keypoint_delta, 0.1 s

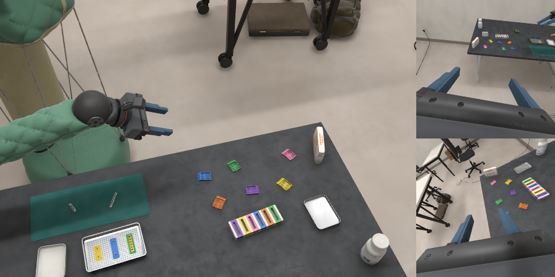R -115 877 735, 75 58 31, 23 20 -95, 56. L 111 813 1306, 23 54 -81, -97 13 -19, 110. Camera 1135, 0 79 61, 100 0 0

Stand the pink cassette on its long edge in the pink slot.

R559518505492503504500500506 L500500501499499500499499500
